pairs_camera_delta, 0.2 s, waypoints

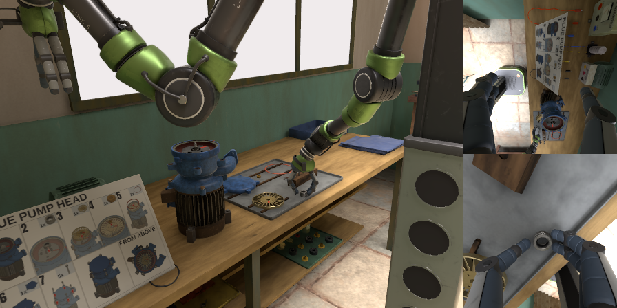R 287 148 1333, 4 95 31, 99 -1 -11, 32, tips 0 -23 145, 12 26 147, -12 26 146. L -358 -141 657, 4 95 31, -62 -22 75, 126, tips 0 75 145, 12 -74 147, -12 -74 147. Base. Camera 592, -4 -95 -31

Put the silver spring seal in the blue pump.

R: position x=+1 y=+1 z=+0 rotation rx=+0.0 ry=-0.1 rz=+0.2 grip=-23 thumb thumb_x=+0 thumb_y=+6 thumb_z=+1 index index_x=+0 index_y=-8 index_z=+0 middle middle_x=+0 middle_y=-9 middle_z=+1 | L: position x=+0 y=+0 z=+0 | base forward=+0 left=+0 turn_left=+0.0
